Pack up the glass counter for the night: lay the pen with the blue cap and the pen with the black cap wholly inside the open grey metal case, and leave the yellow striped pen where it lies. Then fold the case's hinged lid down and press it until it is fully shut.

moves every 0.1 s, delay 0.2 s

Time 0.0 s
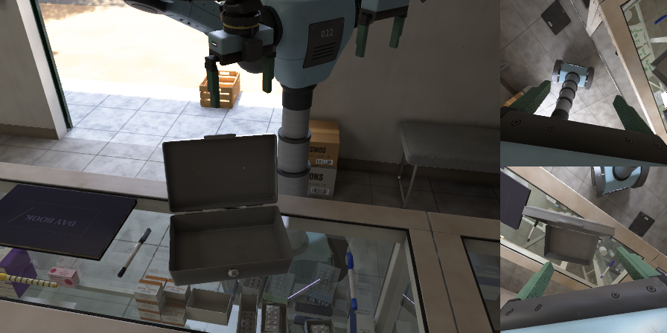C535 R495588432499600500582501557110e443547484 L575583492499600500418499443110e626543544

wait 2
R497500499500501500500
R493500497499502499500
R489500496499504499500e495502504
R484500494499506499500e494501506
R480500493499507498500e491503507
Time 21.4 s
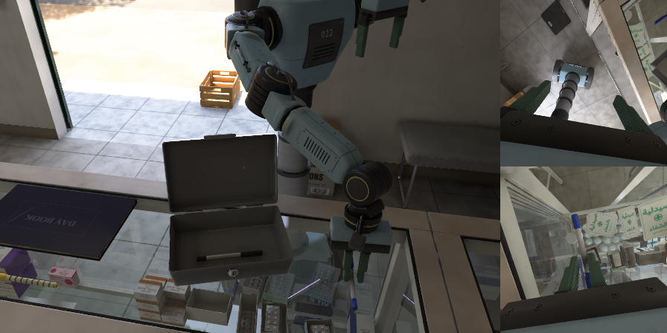C535 R551669388498598481401500511010e510595457 L575583492499600500418499443110e626543544

hold
R500500500500500500497
R500500500500500500497
R500500500500500500497
R500500500500500500497
R500495500500501500497
R498485501501503500497
R493476503502507499497
R487471505503512499497
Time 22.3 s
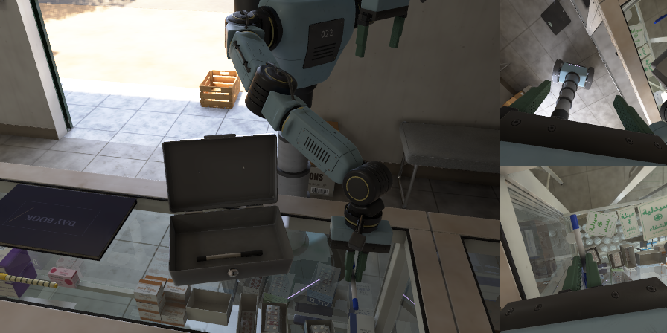C535 R551667388497598481401500512009e509594456 L575583491499600500418499443110e626543544

R480472508504515500497
R475477511505517501497
R471482512505517501497
R468486513504517501497
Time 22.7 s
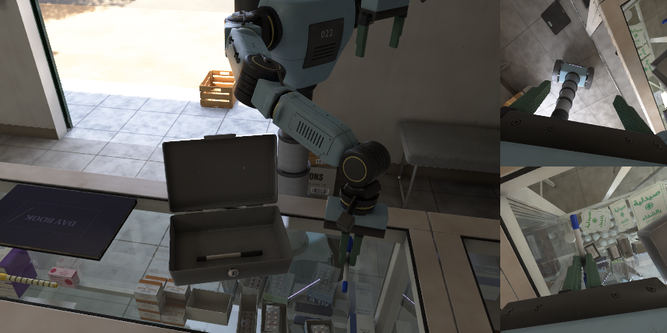C535 R544655391495599486405499531009e499586454 L575583492499600500418499443110e626543544

R466490513503517501497
R465493513504517501497
R466495513504517502497
R466497513503517503497
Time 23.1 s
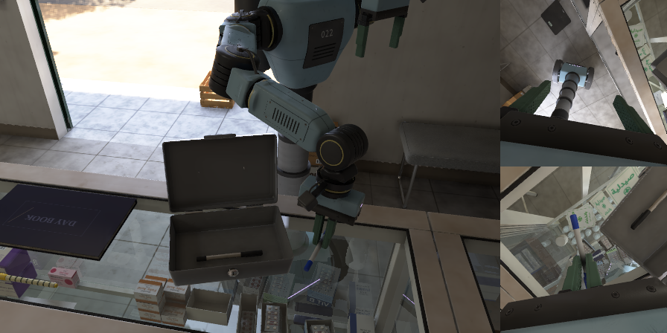C535 R530650396491599493416496554009e484582455 L575583492499600500418499443110e626543544

R465498513503517503497
R464500513503517503497
R464503513503518503497
R465505513503517503497
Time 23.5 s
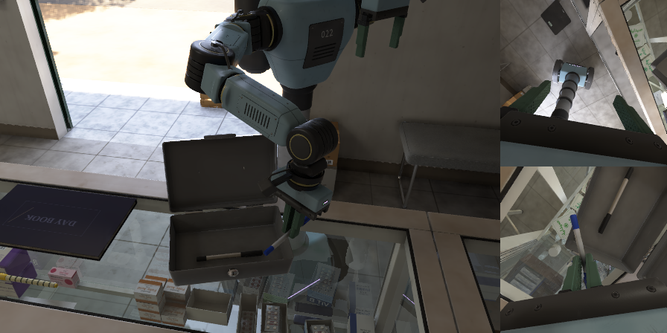C535 R515648402487599501434490574009e472581457 L575583492499600500418499443110e626543544

R466508512503517504497
R467511512502517504497
R469516511502517504497
R472520510502516505497
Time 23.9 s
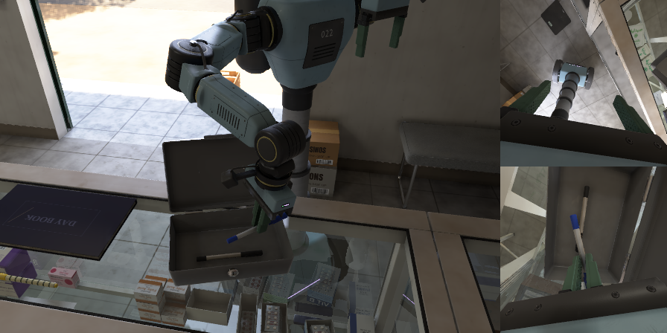C535 R499651407483598509456484588009e462582460 L575583492499600500418499443110e626543544

R478523507502515505497e496506502
R486524505501512504497e502506499
R493521503501508503497e504506498
R497516501500504501497e504506498
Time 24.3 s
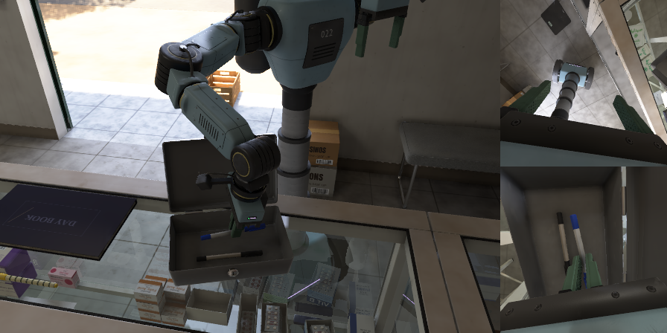C535 R488660411479597516479480596009e460585461 L575583492499600500418499443110e626543544

R499510500500501500515
hold
R500501500500500500500
hold
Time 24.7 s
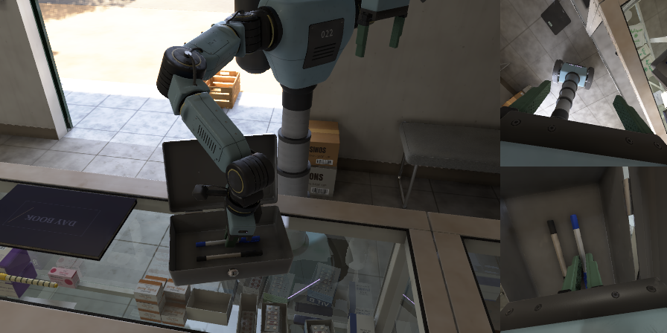C535 R487666412478596517485479597024e461587461 L575583492499600500418499443110e626543544

hold
hold
R502490500
R504479501
R509467501
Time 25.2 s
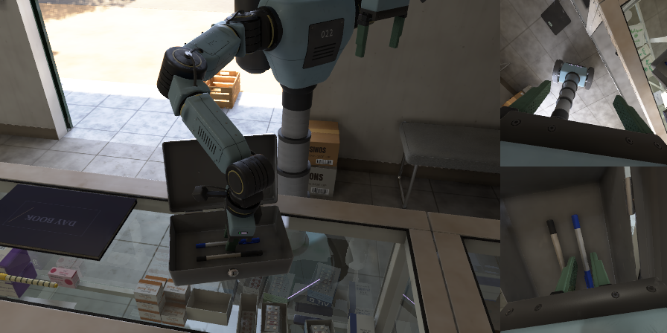C535 R487666411478596517485479597024e461587461 L575583492499600500418499443110e626543544

R514458502500499502500
R518455503499497507500
R521456505498495511512
R523458507497494513500
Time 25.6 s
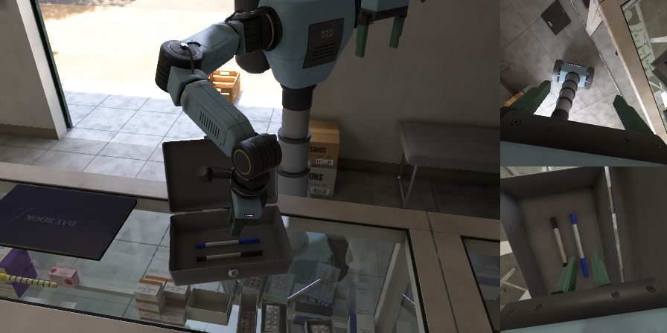C535 R490653412477596517485479597024e460582461 L575583492499600500418499443110e626543544

R525460509497494515525e525480494
R526461511498494515500e528478495
R527462514499494515520e532476496
R527464518499494514500e533474498
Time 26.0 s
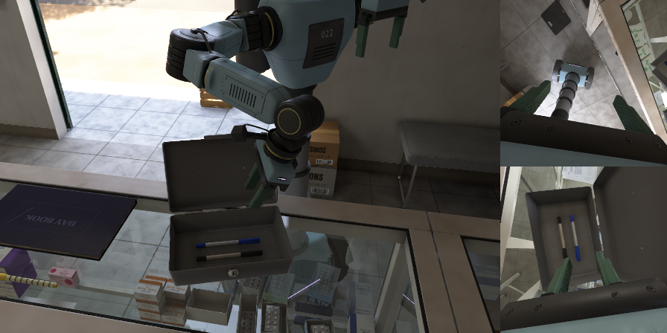C535 R502632415456589509480480596053e471572458 L575583492499600500418499443110e626543544

R527466522499494514509e533471502
R525469527499495515500e534467506
R522474532499495514500e533465510
R516483539499497509500e518470511
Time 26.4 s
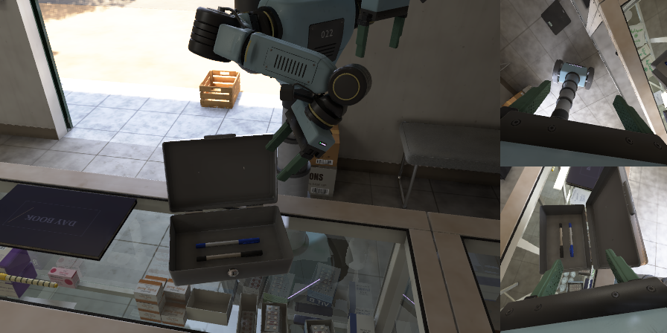C535 R512618423439579503476478595076e482562458 L575583491499600500418499443110e626543544

R507493543e502481508
R491508535e487494504
R478521524
R475526512501501500500
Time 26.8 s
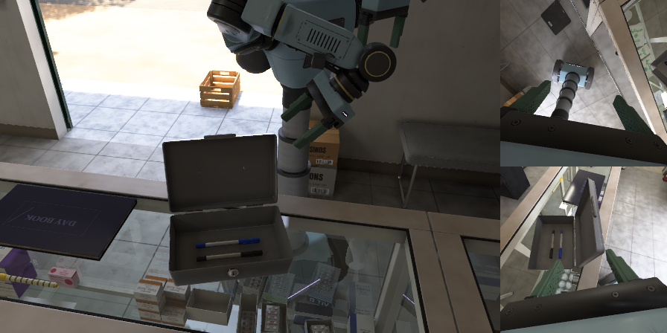C535 R519610441428570498474477594076e488550463 L575583492499600500418499443110e626543544

R478523503
R485516500
R490510500
hold
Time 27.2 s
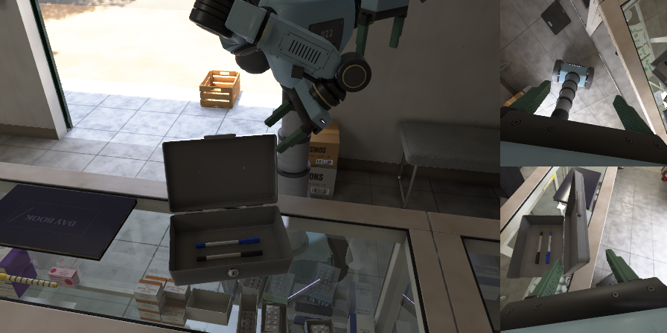C535 R509619446428570499475476594076e481553462 L575583491499600500418499443110e626543544

R499502500
hold
hold
R500499494501498500500
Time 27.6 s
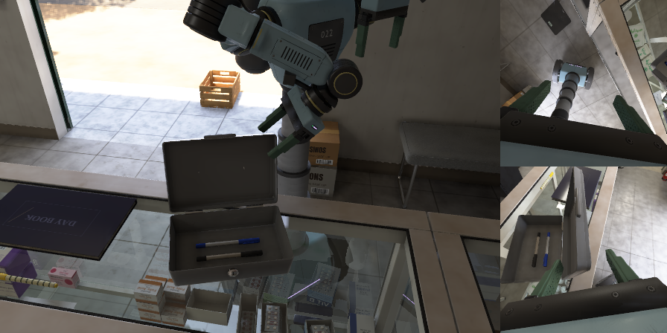C535 R507622446428570499475476594076e479554462 L575583492499600500418499443110e626543544

R500498486502496501500
R501497475503494502500
R502498466504491503500
R503502460506487504500
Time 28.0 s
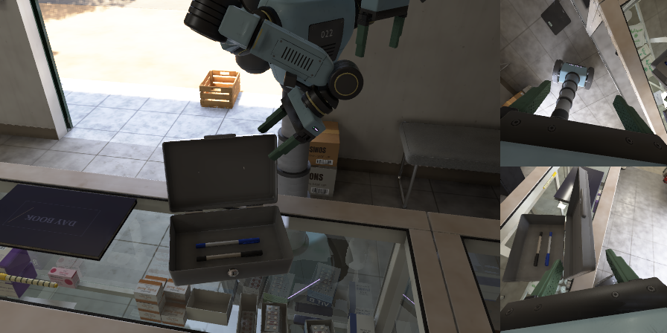C535 R507622441428569498472473592076e481555461 L575583492499600500418499443110e626543544

R502507459507485505500
R500509464507484506500
R500511470508484506500
R501512474508485507500
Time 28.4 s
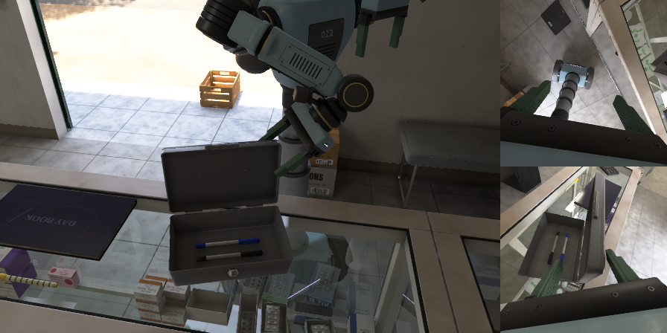C535 R508623425424565490457462582076e488558459 L575583491499600500418499443110e626543544

R501514476508485507500
R501516477509486508500
R501517477509486508500
R502518479509486508500e513520495
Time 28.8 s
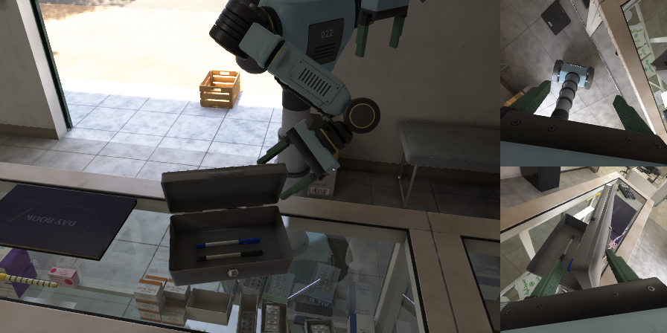C535 R508628415421559482446449567076e493562458 L575583492499600500418499443110e626543544

R502521481509487509500e510526495
R502525483508489509500e512528496
R504526486507490508500e514525498
R513518493504494504500
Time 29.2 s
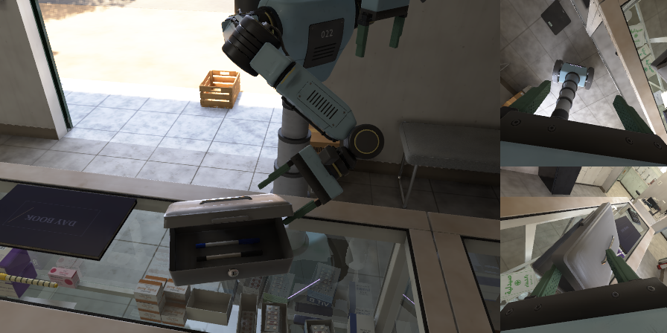C535 R509636405418551473442434548076e500571456 L575583492499600500418499443110e626543544

R522509499501498501500
R520508497
R512513492
R504517488e510523502 Le500500500
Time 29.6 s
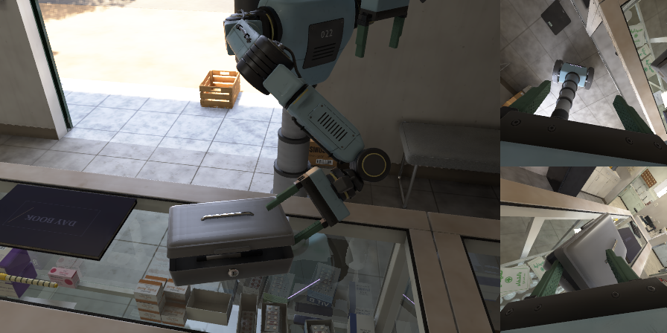C535 R514644401417547469444426537076e508580456 L575583491499600500418499443110e626543544

R502519487e509527502
R501519487e510527504
R502517488e513526505
R501513491
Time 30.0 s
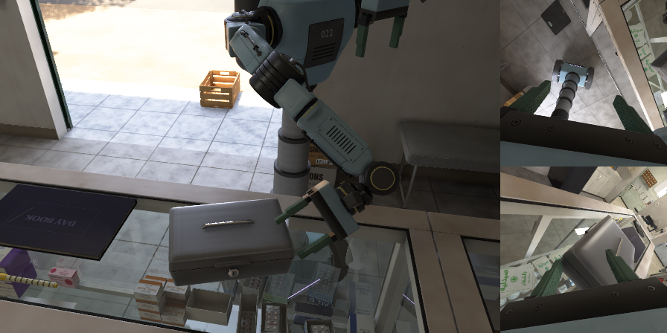C535 R518651396417547469444426538076e514590457 L575583491499600500418499443110e626543544

R501510493
hold
hold
hold
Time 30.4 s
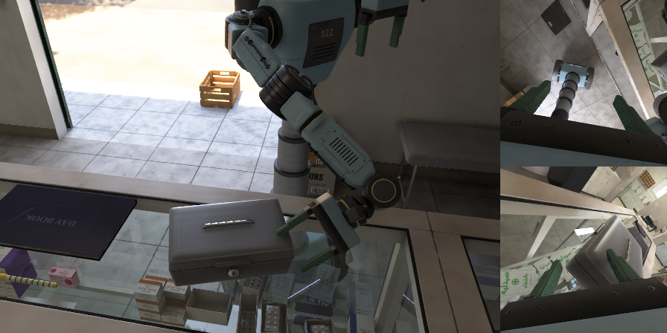C535 R518655393416545469446425539079e520598460 L575583492499600499418499443110e626543544

R500509496500499497506
hold
hold
R502499497501498497508
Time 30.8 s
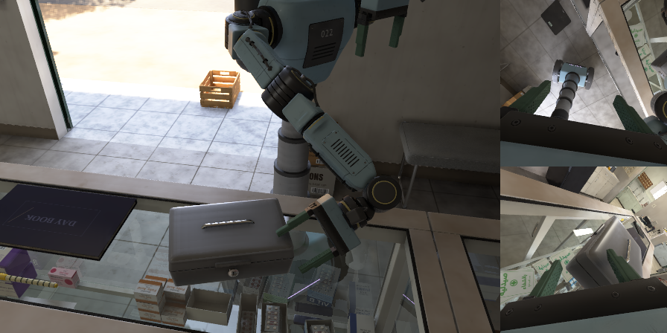C535 R518655393416544470447425539079e520599460 L575583492499600499418499443110e626543544

R504487497501498497510
R510469500
R517457507499500499516
R523457510
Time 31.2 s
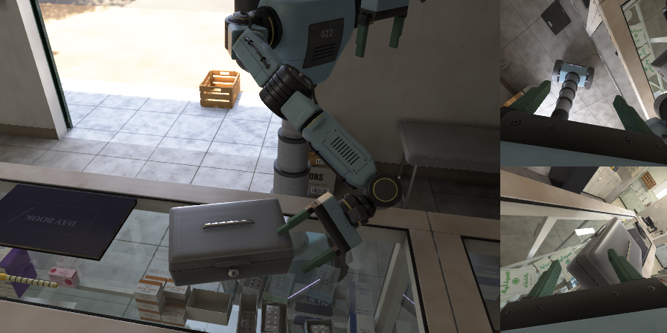C535 R519653392417546469445425537088e518596459 L575583491499600500418499443110e626543544

R524466509500500500508
R519477506
R512486504
R505493502
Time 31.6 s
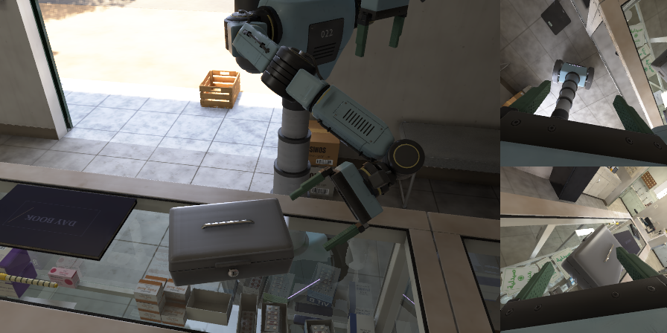C535 R529634396418547468444426537110e521584459 L575583492499600500418499443110e626543544

hold
hold
hold
hold
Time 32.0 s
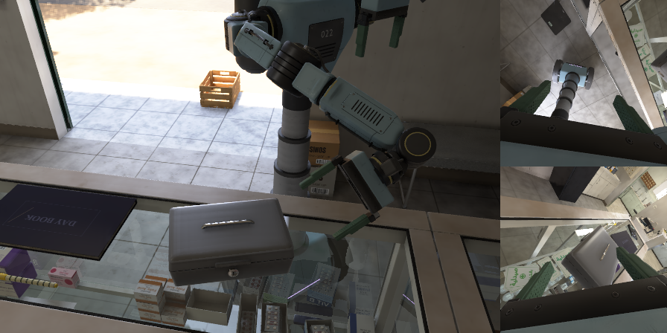C535 R531632397417547469444426538110e522583460 L575583492499600500418499443110e626543544

hold
hold
hold
R500500500
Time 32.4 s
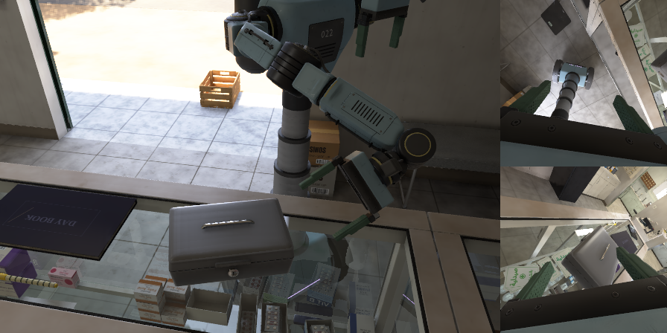C535 R531632396417547469444426538110e522583460 L575583492499600500418499443110e626543544

hold
hold
hold
hold
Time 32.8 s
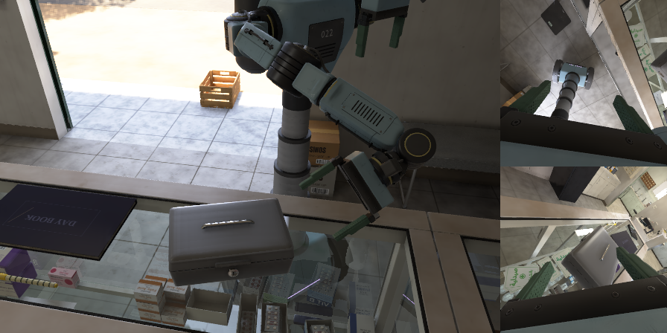C535 R531632397417547469444426538110e522583460 L575583492499600500418499443110e626543544

done
